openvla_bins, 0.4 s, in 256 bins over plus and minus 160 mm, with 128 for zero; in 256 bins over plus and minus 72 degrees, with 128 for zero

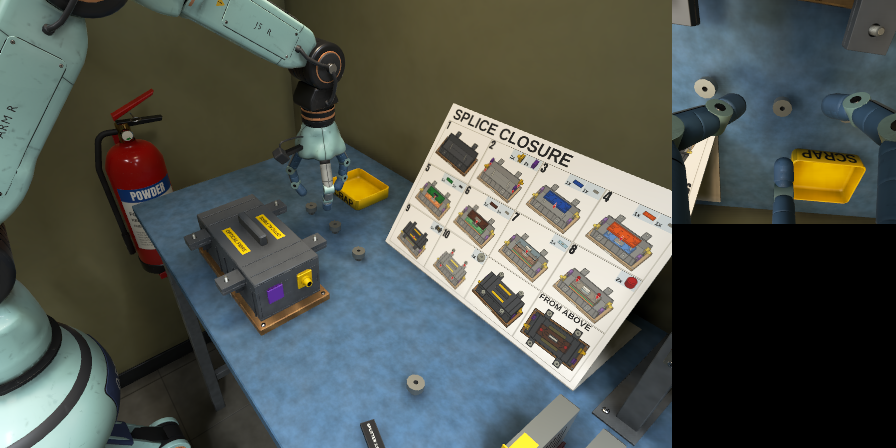R -27 -63 863, 3 80 60, -24 -58 78, 66, tips 0 -41 147, 35 20 147, -36 20 147. Base. Camera 581, -2 -80 -60

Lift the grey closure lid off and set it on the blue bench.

79 135 78 129 180 167 118 128 128 128 128 128 128 128 128 128 128 128 128
